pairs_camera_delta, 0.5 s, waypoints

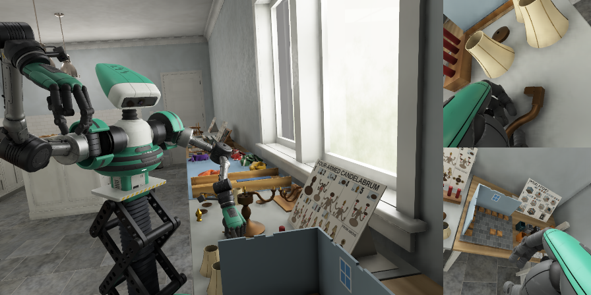R -308 -41 590, 7 98 16, 95 -2 -30, 27, tips 15 26 124, 24 68 126, 7 68 126, -10 40 67, -21 39 59. L 38 370 1103, 2 97 23, -41 -20 89, 11, tips 17 -29 106, 18 -65 107, 6 -43 74, -10 -40 66, -21 -39 60. Base. Camera 538, -8 -98 -16

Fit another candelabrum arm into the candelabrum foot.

R: position x=+0 y=+0 z=+0 grip=-1 thumb thumb_x=+0 thumb_y=+0 thumb_z=+0 middle middle_x=+0 middle_y=+1 middle_z=+0 ring ring_x=+0 ring_y=+0 ring_z=+0 little little_x=+0 little_y=+0 little_z=+0 | L: position x=+0 y=+2 z=+1 rotation rx=+0.1 ry=+0.1 rz=+0.0 grip=-4 thumb thumb_x=+0 thumb_y=+0 thumb_z=+0 index index_x=+0 index_y=+6 index_z=+1 middle middle_x=+0 middle_y=+0 middle_z=+0 ring ring_x=+0 ring_y=+0 ring_z=-1 little little_x=+0 little_y=+0 little_z=+0 | base forward=+0 left=+0 turn_left=+0.0
